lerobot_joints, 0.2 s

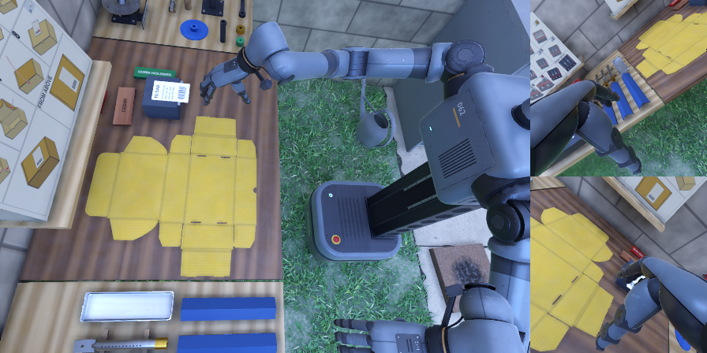R joints 58 28 -27 77 33 -89 34, 728 -160 950, -8 1 -100, 100 -1 -8, 96, tips 17 -13 122, 29 106 123, 6 107 125, -18 107 121. L joints -8 57 38 135 67 -97 19, 423 433 1003, 0 0 -100, -100 0 0, 96, tips 17 13 122, 29 -106 123, 6 -107 125, -18 -107 121. Torso joints 561. Base. Camera 739 359 1636, -16 -38 -91, -99 3 16
{"right_j1.pos": 58.0, "right_j2.pos": 27.6, "right_j3.pos": -26.6, "right_j4.pos": 76.9, "right_j5.pos": 32.6, "right_j6.pos": -88.9, "right_j7.pos": 33.6, "right_grip.pos": 100, "right_thumb_x.pos": 16.9, "right_thumb_y.pos": -12.8, "right_thumb_z.pos": 121.9, "right_index_x.pos": 29.1, "right_index_y.pos": 106.1, "right_index_z.pos": 123.5, "right_middle_x.pos": 5.6, "right_middle_y.pos": 107.1, "right_middle_z.pos": 124.6, "right_ring_x.pos": -18.0, "right_ring_y.pos": 106.9, "right_ring_z.pos": 121.0, "left_j1.pos": -8.5, "left_j2.pos": 56.9, "left_j3.pos": 38.5, "left_j4.pos": 134.7, "left_j5.pos": 67.5, "left_j6.pos": -97.4, "left_j7.pos": 18.8, "left_grip.pos": 100, "left_thumb_x.pos": 16.8, "left_thumb_y.pos": 12.6, "left_thumb_z.pos": 122.0, "left_index_x.pos": 29.1, "left_index_y.pos": -106.0, "left_index_z.pos": 123.5, "left_middle_x.pos": 5.6, "left_middle_y.pos": -106.9, "left_middle_z.pos": 124.6, "left_ring_x.pos": -18.0, "left_ring_y.pos": -107.0, "left_ring_z.pos": 121.0, "t1.pos": 560.5, "forward.pos": 0.0, "left.pos": 0.0, "turn_left.pos": 0.0}

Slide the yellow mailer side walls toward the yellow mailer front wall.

{"right_j1.pos": 58.0, "right_j2.pos": 27.6, "right_j3.pos": -26.6, "right_j4.pos": 76.8, "right_j5.pos": 32.5, "right_j6.pos": -88.7, "right_j7.pos": 33.6, "right_grip.pos": 100, "right_thumb_x.pos": 16.8, "right_thumb_y.pos": -12.7, "right_thumb_z.pos": 121.9, "right_index_x.pos": 29.1, "right_index_y.pos": 105.9, "right_index_z.pos": 123.5, "right_middle_x.pos": 5.6, "right_middle_y.pos": 107.0, "right_middle_z.pos": 124.6, "right_ring_x.pos": -18.0, "right_ring_y.pos": 106.8, "right_ring_z.pos": 121.1, "left_j1.pos": -8.3, "left_j2.pos": 57.0, "left_j3.pos": 38.1, "left_j4.pos": 134.6, "left_j5.pos": 67.3, "left_j6.pos": -97.2, "left_j7.pos": 19.0, "left_grip.pos": 100, "left_thumb_x.pos": 16.8, "left_thumb_y.pos": 12.6, "left_thumb_z.pos": 122.0, "left_index_x.pos": 29.1, "left_index_y.pos": -106.0, "left_index_z.pos": 123.5, "left_middle_x.pos": 5.6, "left_middle_y.pos": -106.9, "left_middle_z.pos": 124.6, "left_ring_x.pos": -18.0, "left_ring_y.pos": -107.0, "left_ring_z.pos": 121.0, "t1.pos": 560.5, "forward.pos": 0.0, "left.pos": 0.0, "turn_left.pos": 0.0}
